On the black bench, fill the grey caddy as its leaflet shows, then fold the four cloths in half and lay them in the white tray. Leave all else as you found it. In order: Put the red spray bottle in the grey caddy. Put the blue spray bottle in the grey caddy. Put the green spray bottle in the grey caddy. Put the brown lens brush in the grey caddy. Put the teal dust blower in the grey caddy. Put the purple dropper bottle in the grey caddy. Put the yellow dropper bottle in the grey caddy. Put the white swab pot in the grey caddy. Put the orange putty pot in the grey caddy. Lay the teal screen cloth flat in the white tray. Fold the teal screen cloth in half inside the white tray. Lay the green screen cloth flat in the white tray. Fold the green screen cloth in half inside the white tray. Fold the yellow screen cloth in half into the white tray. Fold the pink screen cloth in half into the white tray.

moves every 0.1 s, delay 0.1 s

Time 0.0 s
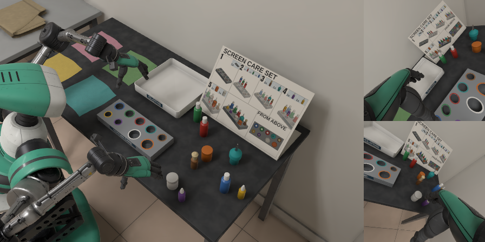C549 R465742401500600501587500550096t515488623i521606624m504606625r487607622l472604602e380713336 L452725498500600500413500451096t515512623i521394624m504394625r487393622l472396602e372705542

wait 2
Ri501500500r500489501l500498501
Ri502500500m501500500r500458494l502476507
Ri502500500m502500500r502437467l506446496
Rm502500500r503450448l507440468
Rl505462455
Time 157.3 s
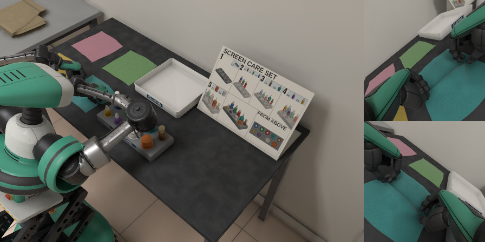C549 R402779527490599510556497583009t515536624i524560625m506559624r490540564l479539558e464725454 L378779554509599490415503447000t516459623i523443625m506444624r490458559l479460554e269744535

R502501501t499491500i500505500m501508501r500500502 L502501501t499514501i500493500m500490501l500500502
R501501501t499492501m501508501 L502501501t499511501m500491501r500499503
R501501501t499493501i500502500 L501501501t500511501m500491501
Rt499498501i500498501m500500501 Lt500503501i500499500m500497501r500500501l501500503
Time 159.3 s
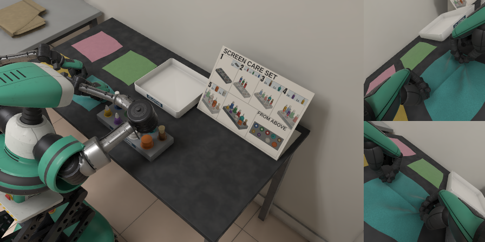C549 R403779528490599510556497583000t517546621i523556624m507555623r490542556l478542551e465726454 L380778556510599490415503447000t515457625i524448626m507447626r490460566l479461560e271744536

Lt501493497m499505497
Lt502482494i497510497m499511495r500500497l501499498
Lt503474489i496512495m498515492
Lt503474490r500500497l501500497
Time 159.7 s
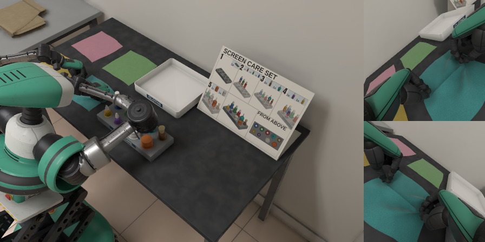C549 R403779528490599510556497583000t517546621i523556624m507555623r490543556l478542551e465726454 L380779556510599490415503447000t515456625i525452625m507449626r490460564l479461558e271744536

Lr500500497l500500497
Lr500500497
Lr500500497l500500498
Lr500500497l501499498
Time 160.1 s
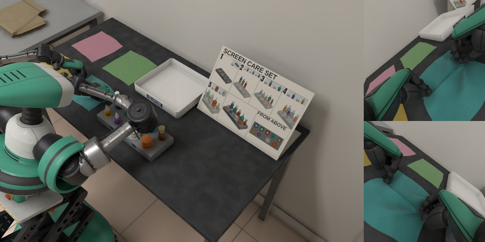C549 R403779528490599510556497583000t517546621i523556624m507555623r490543556l478542551e465726454 L380778556510599490415503447000t515454625i526452625m506449626r490460561l479461555e271744536

Ll501499498
Lr500499498l500499498
Ll500500498
Lr499499498l500499498
Lr499499499l500499499
hold
Lr500498499
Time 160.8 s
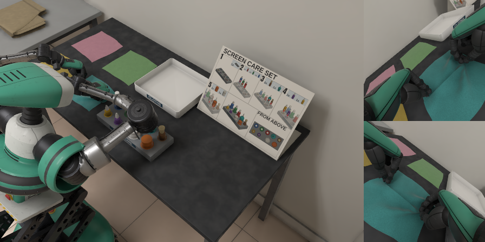C549 R403779528490599510556497583000t517546621i523556624m507555623r490543556l478542551e465726454 L380778556510599490415503448000t515454625i526452625m506449626r490457556l478459551e271744536

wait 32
Rt500507497i499494498m499496498 L498501500t502481492i495509496m499511494r500500501
Rt500505498i499495498m499497499 L498499500t501490496i497505498m500507496r500500503l501502502
Rt499501500i499497499m500499500r500499502l500499501 L499497500t500505499i499496500m501497498r500501505l501502506
Rt499493502i500502500m500503501r500498506l500499503 L500494500t501502500i500499500m500501499r500502505l500501505
Rt499486503i500507501m500508502l501498507 L500494499t500506499i500494500m500496499l500501503
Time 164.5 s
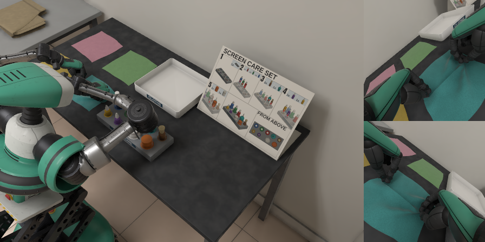C549 R403779528490599510556497583000t516545621i523556624m506555624r490542556l478542551e465726454 L379778556510599490415503447000t515456625i525451625m506448626r490457559l479460554e270744536

R500501500i501505501m500505501l501499504 L500495499t500504500i500497500m500498500r500500502l500500502
Rt499487502i501508501m500509501r500500502 L500496500t500509500i500491501m500492500r500500502
Rt499494501i500502500m501506501r500500502l500500502 L500496501t500503500i499497500m500498500r500500502l500500502
R499499500t499488501i500507500m501511501 Lt500507500i499493500m500494500r500500502
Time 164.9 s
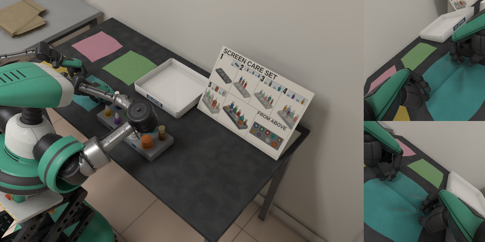C549 R403779528491599510556497583011t515535624i524561625m506560624r490541562l479540556e465726454 L379776556510599490415503447000t515460624i525446625m506446625r490459563l479461557e271744536

R499497500t500491501i500502500m500506501r500500502 Lt500502500i499498500m500498500r500500502
R500493500t500487500i500506500m500509500r500500502l500500501 L500499499t500507500i500493500m500493500r500501501
R500490499t500496500i500502500m499500500r500500502 Lt500502500i500498500m500498500r500501501
R497491497501500499500t500496500i500507500m500504500 L497499497501500499500t500507500i500493500m500493500
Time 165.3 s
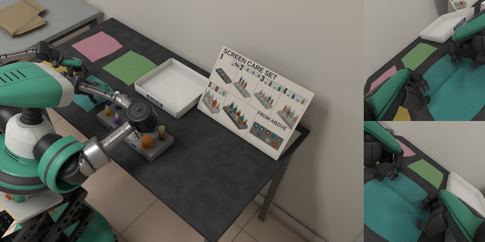C549 R403778528490599510556497583031t515523625i524568625m506571626r490541564l478540559e465725454 L379775556510599490415503447013t515467624i524439626m506439625r490459565l478461559e271744537

R494494495502500498500t500499500i500504500m500501500l501499501 L494499495502500498500t501502500i500498500m500498500
R491497493503500497500t500497500i500505500m500504500e495493503 L491500493503500497500t501507500i500493500m500493500
R490499492503500497500t500499500i500502500m500501500e494491503 L490501492503500497500t500502500i500498500m500498500
R491502493503500497500t500498500i500503500m500502500 L491503493503500497500t500507500i500493500m500493500
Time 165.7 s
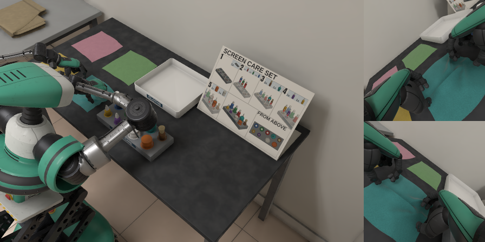C549 R401775527493599512556494583039t515519624i524574625m506574625r490541566l479539560e463723454 L377775554512599492415506447024t515473624i524434626m506433625r490460566l478461559e268744533

R494504495502500498500 L494504495t500508500i500492500m500492500
R497507497i500501500 L497506497
R499507499 L499507499
R500506500 L500506500500500500500
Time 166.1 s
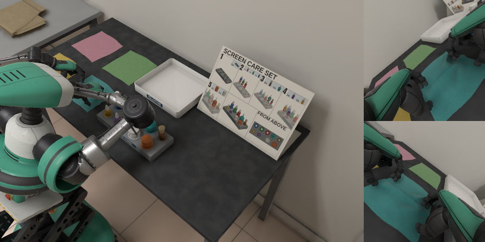C549 R398776524496599515556490582043t515518624i524576625m506576626r490541566l479539560e462722455 L375776552515599495415510448039t515480624i524426626m506426625r490460566l478461559e264745529

R500504500 L500504500
hold
hold
Lt500501500
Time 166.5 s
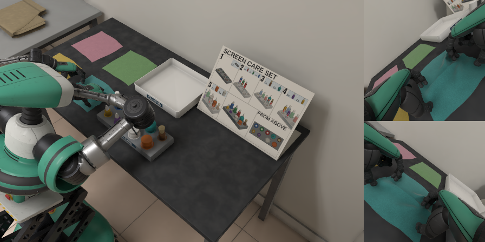C549 R398778524496599515556490582043t515518624i524576625m506576626r490541566l479539560e462723456 L375778552515599495415510448043t515482624i524424626m506423625r490460566l478461559e263745529

hold
Rt500496500i500502500m500503500 Lt500504500i500498500m500498500
R499501499t501495500 L499502499
R498501498 L498502498t500505501i500498500m500498500
R497501498t500492500i500503500m500503500 L498501498t500508501i500497500m500497500
R497501497i500502500m500501500 L497501497t500509501i500498500m500498500
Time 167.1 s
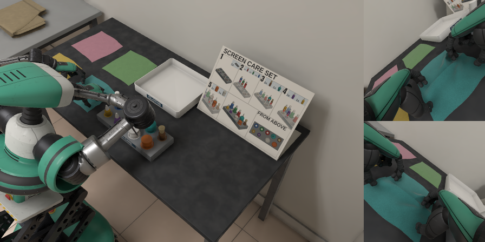C549 R398778524496599515556490582045t515518624i524578625m506579626r490541566l479539560e462723456 L374778552515599495415510448045t515481624i524422626m506422625r490460566l478461559e263745528

R497501497t500488500i500504500m500504500 L497502497t500513500i500496500m500496500
R496501497i500502500m500501500 L497502496i500499500m500499500
R496501497t500486500i500505500m500505500 L496502496t501517500i500495500m500495500
R496501497t500489500i500502500m500502500 L496502497t501514500i500499500m500499500
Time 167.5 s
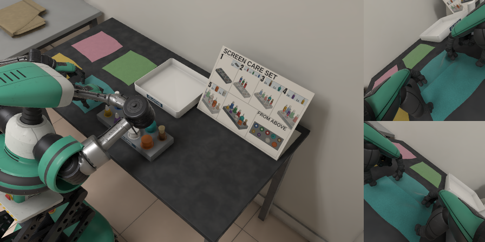C549 R397778523496599515556490582054t515513624i524582625m506582626r490541566l479539560e462723456 L374778551515599495415510448051t515485624i524418626m506418625r490460566l478461559e262745527

R496502496t500485500i500505500m500505500 L496502497t501519499i500495500m500495500
R496502496t500488500i500502500m500502500 L496502497t500516499i500498500m500499500
R495502496t500484499i500505500m500505500 L496502496t500520498i500494500m500494500
R495502496500500499500t500487499i500503500m500503500 L496502496m500496500
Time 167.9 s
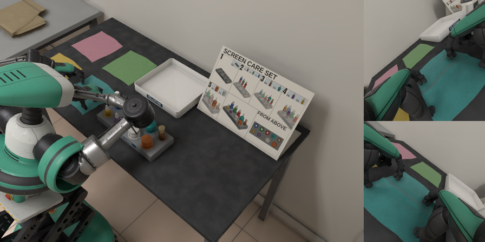C549 R396778522495599515556490582065t515506625i524586625m506586626r490541566l479539560e461722457 L373778550515599495415510448064t516494624i524414626m506414625r490460566l478461559e261746526

R495503497t500485498i500505500m500505500 Lt500517498i500495500m500494500
R496503497 L497502498t500513498
R497503497 Lt499509498
Rt500491498 Lt499505498
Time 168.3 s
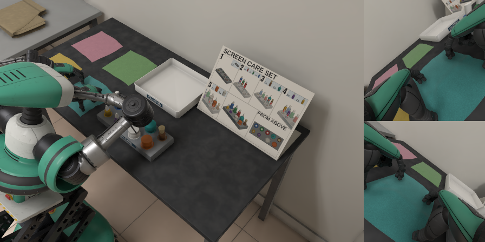C549 R395778522496599515556490582078t515498625i524591625m506591626r490541566l479539560e460722457 L372778549515599495415510448083t516506624i524409626m506408625r490460566l478461559e261746525

Rt499493498 Lt498502499
Rt499494498 L499501499t498500500
Rt499498500i500499500m500499500 Lt498496501i500501500m500502500
R499499499t499503501 L499498499t499492501
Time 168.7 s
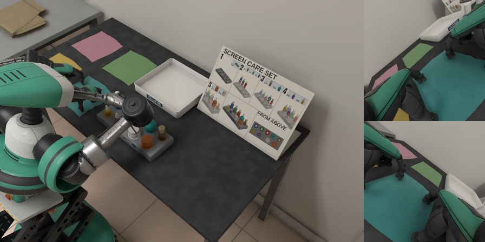C549 R395778521496599515556490582080t516497624i524592625m506592626r490541566l479539560e460722458 L371778549515599495415510448085t516508623i524408626m506408625r490460566l478461559e260746525

R499496499t500510501i499496500m500496499r500500499l500501499 L499495499t499492501i500503500m500504500
R500494500t500516501i499493500m500493499r500500497l500500497 L501493500t500493501
R502493502500499501500t500516500i499493500m500493499l501500497 L502493501500500500500t500494500i500504500m500505500
R505495504499499502500t500498499i500497500m500498500r500500502l500500501 L503496503499499501500i500504500
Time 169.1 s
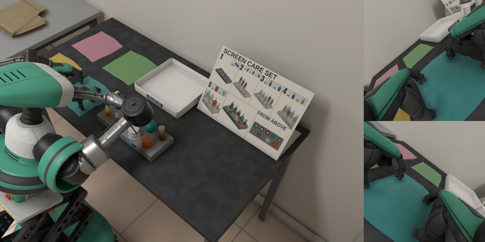C549 R395777521496599515556490582066t515506625i523588625m506588625r490541565l479539558e460722457 L371776549515599495415510448073t515499624i524411626m506411625r490460566l478461559e260746525

R506498505498498502500t500498499i501497500m500497501 L504499503498498502500t500494500i500504500m500505500
R506500506498498502500t500500499i501498500m500498501r500500502 L504500504498498502500t500495500i500504500m500504500
R507500506498498502500t500510500i500496500m500496500r500500498l500500499 L504500504498498502500t500495500i500504500m500505500
R507500506498498502500t500503500i500496500m500496500r499500500l500500501 L504500504498498502500t500496500i500504500m500504500
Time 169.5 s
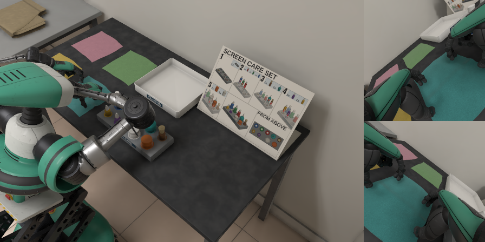C549 R397775523493599512554493584058t515510624i524583625m506583625r490540566l479539559e462723455 L373775550513599493416507446061t515493624i524416626m506417625r490460566l478461559e263745528

R506500505498498502500t500503500i500498500m500498500l500500501 L504501503498498502500t500496500i500505500m500505500
R505502504t500508499i500495499m500495499r500500499l500500499 L503502503t500496500i500505500
R503503503499499501500t500499500i500499500m500499500r500500501l501500500e502499497 L503503502499499501500t500496500m500503500
R501505502t500505500i500496500m500496500r501500500l501500499 L501504501t500496500
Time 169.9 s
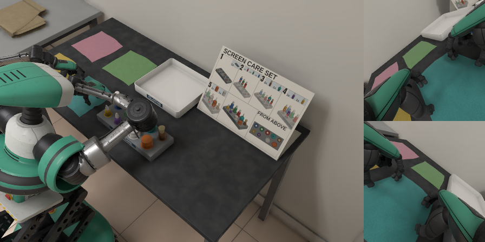C549 R399776525490599510552497585050t515515624i524579625m506580625r490540566l478539560e464725454 L374776551510599491418504443052t515488624i524421626m506422625r490460566l478461559e266745531

R500505500t500498500i500499500m500499500r500500501l500500501 L500505500t500498500i500502500m500501500
R500505499t500505500i500498500m500498500 L500505500t500492499i500505499m500504499r500500499l501500499
R500504500t500498500i500501500m500500501 L500504500t500499500i500501500m500501500r500500501l501500501
R500504500i500501500 L500504499i500499500m500499500r500500501l500500501
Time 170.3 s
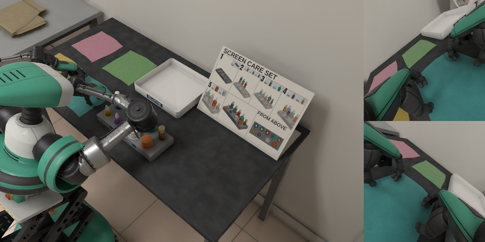C549 R400778526490599509552498586042t515519624i524576625m506576625r490540566l479539559e464725453 L374778552510599490418503443043t515483624i524425625m506425625r490460566l479461559e266744532

R500504500 L500503499t500502500l500500501
Rm500500499 L500502500
L500502500
Lt500502501
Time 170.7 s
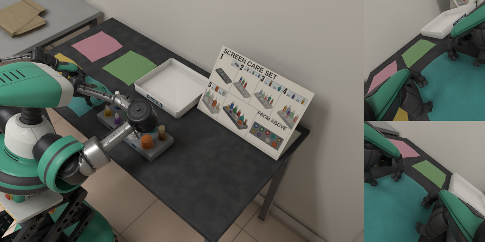C549 R400779526490599509552498585043t516518624i524577625m506576625r490540566l478539560e465725454 L375779552510599490418503443043t515482624i524424625m506424625r490460566l479461560e266744532

Rt499498501
Rt499500500i500498500m500498500 Lt500500501i500502500m500502500
Rt500504500 Lt500495500i500503500m500503500r500500499l500500499
Rt500511498i499495499m500495499r500500498l501500498 Lt501489498i499506499m500505499r500500497l500500497
Rt501517497i499492499m500493498r500500497 Lt500500499i500499500m500500501r499500500l501500500
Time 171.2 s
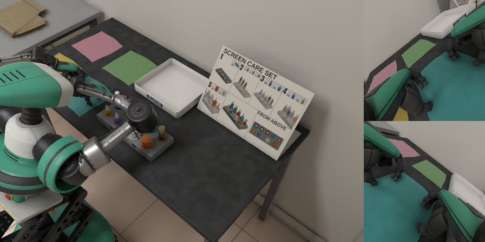C549 R400779526489599509552498586040t515519624i524575625m506574625r490540566l478539560e465725454 L374779552510599490418502443039t515480625i524426625m506426625r490460566l479461559e266744532

Rt501512498i500495499m500495499r500500497l501500497 Lt500501500i500501500m500501500r500500501l500500501
Rt501510498i500494499m500495499r500500497l501500497 Lt500497500i500501500r500500501l500500501
Rt499489502i501503501m500503502r500500502l500500502 Lt501491499i500505499m500503499r500500498l500499498
Rm500505503r500500502l500500502 Lt501486498i500506499m500505499r500500497
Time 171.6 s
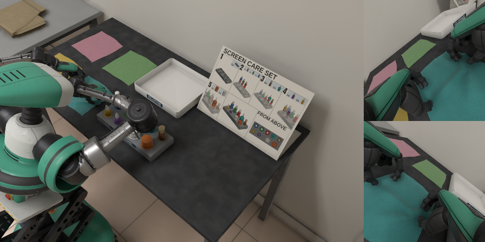C549 R400779526490599509552498586020t516533622i523568624m506568623r490540563l479539556e465726454 L374779552510599490418502443037t515480624i523428625m506428625r490460566l479461559e266744532

Rt499491502i500503501m500504502 Lt501484497i500506499m500506499r500500497l501500497
Rt499495502m500503502r500500502l500500501 Lt501485496i499507499m500507498r500500497l501500498
Rt499496501i500499500 Lt499509502i500496501m500497501r500500502l500501502
Rt499499501i500498500m500499501 Lt499511503i501496501m500496502r500500504l500500504
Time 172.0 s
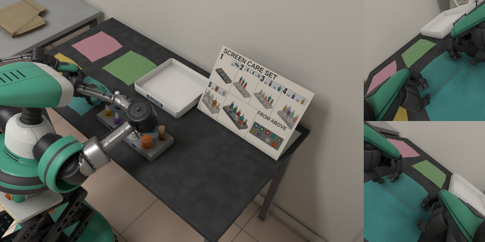C549 R400779526490599509552497585030t516525624i523571625m506570625r490540565l479539559e465725454 L375779552510599490418503443012t516463621i523436624m506435623r490460562l479460556e266745532

Rt500503499i500499500m500498499 Li501496501m500496502r500500502l500500502
Rt500511498i500496499m500494498r500500498l500500498 Lt499507502m500498502r500500501l500500501
Rt501517496i499493499m500491497r500500497l501500497 Lt499507502
Rt501515496m500494498r500500497 Lr500500501
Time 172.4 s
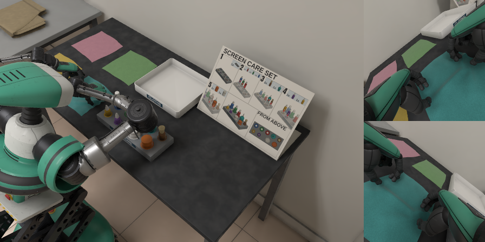C549 R400779526490599509552498586022t516530623i523568625m506566624r490540565l478539558e465725454 L375779552510599491418503443025t515471624i524432625m506432625r490460565l479461559e266744531

Rt501512497i499494499m500494499r500500497l501501497 Lt500501500m500500501
Rt500503500m500497500r500500497 Lt500494499i499503500m500503499r500500499l500500499
Rt499498501i501500500m500499500r500500497l500500498 Lt501489497i499505499m500506498r500500497l501500497
Rt499495502i501501501m500500501r500500497l500500498 Lt501488497i499506499
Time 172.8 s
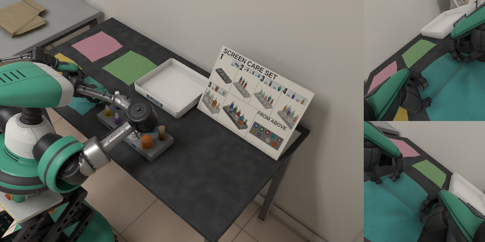C549 R400779526490599509552498585002t517543620i522561623m506560623r490540561l479540555e465725454 L375779552510599491418503443022t515469624i523433625m506433625r490460565l478461559e266744532

Rt499494502m500501501l500500498 Lt500493498i500503499r500500497l501499497
Ri500501501 Li500502500m500503500r500500497l501499498
Rt500495501m500502501r500501501l500500501 Lt500497499i500502499m500504499r500500497l500500498
Rt499494502i500500501m500503502r500500507l500499507 Lt500497500i500502500r500500497l500500498
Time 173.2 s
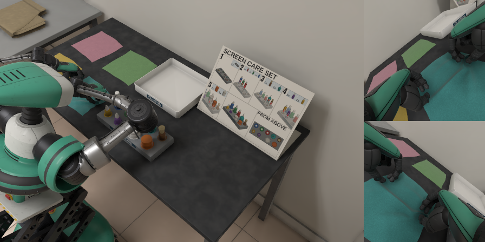C549 R400779526490599509552498586009t516537622i523563625m506560623r490540559l479540553e465725454 L375779552510599491418503443008t516460621i523438624m506437624r490460561l479460555e266745531

Rt499493502r500500505l500499505 Lt501492498i500505499m499506498r500500497l500500498
Rt499493502m500503502 Lt501492497i500505499m499505498l500499498
Rr500500502l500500502 Lt500495498m500504499r500499498l500499498
Rt500498501i500498500m500500501 Lt498513505i501496502m501497503r500500508l500501507
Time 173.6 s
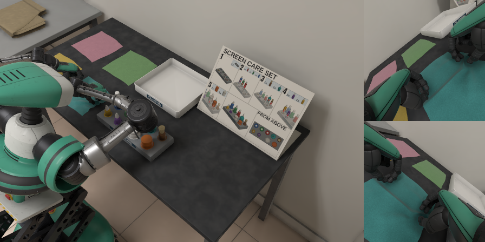C549 R400779526490599509552497585013t515534624i523562626m506561625r490540564l479539558e465725454 L374779552510599490418503443000t517453619i523442623m505443622r490460558l479460552e266745531

Rt500504499i500496499m500498499r500500501l500500501 Lt499511505i500495502m501495503r500500508
Rt501510497i499494498m500495498r500500498l501501498 Lt500504502i500499501m500498502r499500505l500501505
Rt501513496i499493498m500494498r500500497 Lt500507501i500501500m500497502r500500502l500500502
Rt501509498i500496499r500500497l501501497 Lt499508501i500501500m500497502r500500501
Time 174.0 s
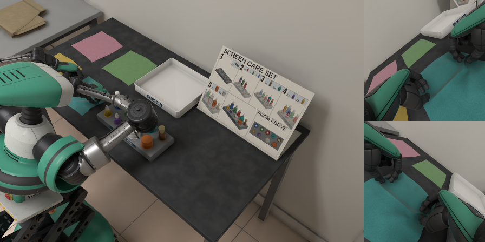C549 R400779526490599509552498585004t516539622i523557624m506558624r490540565l479539558e465725454 L374779552510599490418503443005t516461623i523439625m506442624r490460565l479461559e266745531

Rt501506498i500497499m500496499r500500497 Lt499504502i500501501m500499502
Rt501510496i499495498m499494498r500500497l500500498 Lt500498500i499500500m500499501
Rt501508497r500500497l500500498 Lt501490498i499504499m500503499r500499498l500499498
Rt500506498i499496499m500496499r500500497l500500498 Lt502482494i499508497m500507497r500500497l501500497
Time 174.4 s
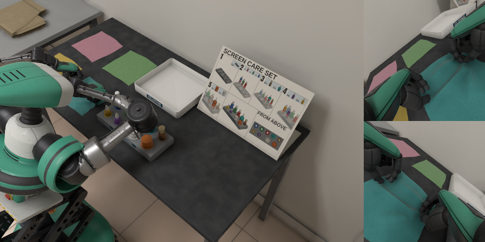C549 R400779526490599509552498586000t516545621i523556624m506555623r491540561l479540555e465725454 L374779552510599491418503443007t515464624i523440625m506442625r490460566l479461560e266744531

Rt501507498i499494499m500497499l500501498 Lt501484494i499508497r500500497l501500497
Rt501510496i499493498m500495498r499501498l500501498 Lt501488495i499506498m499507497r500500497l501499497
Rt501511496i499492498l500501498 Lt501491496r500500497l501500498
Rt501510496r500501498l500501498 Lt499510503i501498501m500497502r500500504l500500503
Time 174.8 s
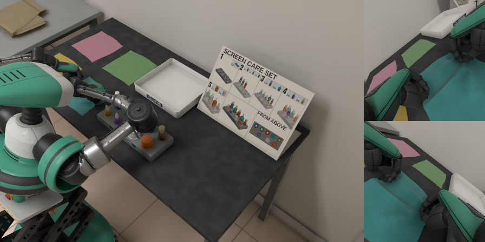C549 R400779526490599509552498586000t516545621i523555625m506554623r490540558l479541553e465725454 L375779552510599490418503443000t516453621i522444624m506447623r490460562l479460556e266745531

Rt501510496i499492497m500496498r500501499 Lt499508503i501497501r500500504
Rt501508497i499493497m500495499r500501499 Lt500500501i501500500m500500501r500499502l500500502
Rr500502499 Lt500500502i501502501m501501502r500500501l500500501
Rt502509496i498492497m500495498
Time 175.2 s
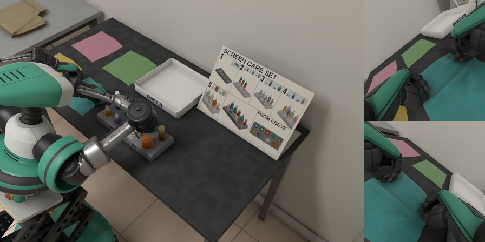C549 R400779526490599509552498586000t515549620i523554625m506552622r490541557l478542551e465725454 L374779552510599490418503443000t515458623i523442625m506446624r490460565l479461559e266745531

Ri498491497 Lt499499501i500504500m500502501
Rt501509496 Lt499496500i500506500m500504501
hold
Rm499495498 Lt500496500i500506499m500505500
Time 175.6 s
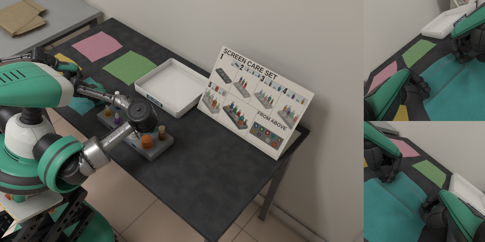C549 R400779526490599509552498585000t516549620i524554625m506551623r490543556l478542551e465725454 L375779552510599491418503443000t515457625i524447626m506449625r491460566l479461559e266744531

Lt500494498i499504499m500503499
Lt501484494i497508497m499508496r499499498l500500498
Rt501510496 Lt502475490i496513495m498512494r500500497
Lt502475490i496513495m498513494r500500497l501500497
